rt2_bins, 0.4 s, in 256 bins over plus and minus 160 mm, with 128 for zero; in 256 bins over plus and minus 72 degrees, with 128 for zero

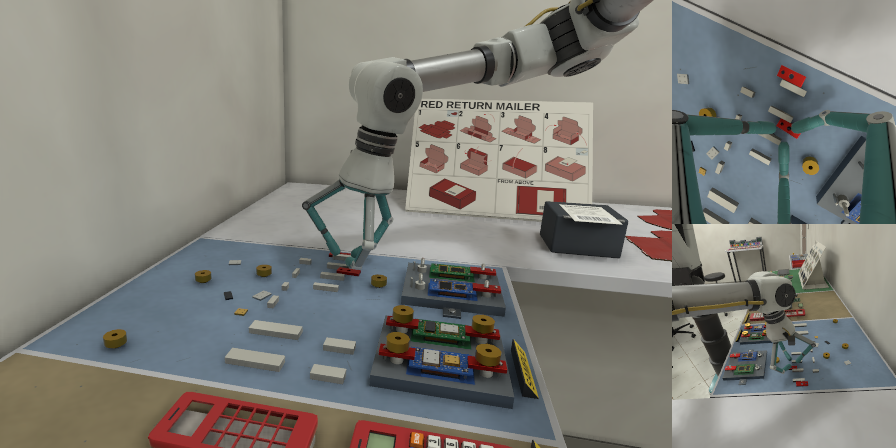R 444 -355 5, 21 -2 -98, -97 9 -21, 24, tips 0 -19 167, 16 9 167, -16 9 168. Base. Camera 308 315 298, 21 -93 -30, -97 -22 2

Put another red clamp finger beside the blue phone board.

0 128 128 126 128 128 128 219 128 128 128 128 128 128 128 128 128 128 128 128
